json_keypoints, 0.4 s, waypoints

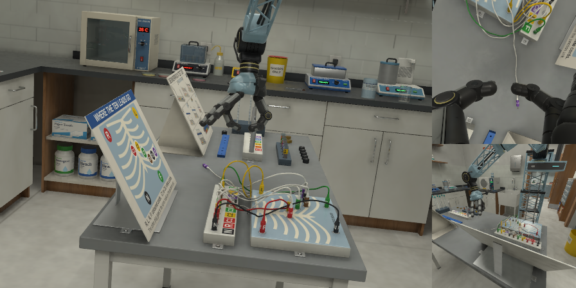R 573 -441 955, 3 29 -96, 98 18 8, 24, tips 0 -25 158, 30 125 157, 0 22 160, -30 125 156. Camera 908 1138 1298, -15 -96 -24, -99 13 9
{"arm": {"points": [569.3, -475.5, 1070.3, 551.1, -445.0, 953.6, 593.9, -437.0, 957.2], "thumb": [0.0, -24.5, 157.9], "index": [30.3, 124.8, 156.8], "middle": [0.0, 22.5, 160.0], "ring": [-30.3, 124.9, 156.5]}}

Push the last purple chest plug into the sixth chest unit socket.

{"arm": {"points": [646.1, -551.3, 1055.1, 639.2, -552.8, 933.4, 675.3, -529.3, 938.8], "thumb": [0.0, -24.5, 157.8], "index": [30.3, 124.9, 156.7], "middle": [0.0, 22.6, 159.9], "ring": [-30.3, 124.7, 157.1]}}
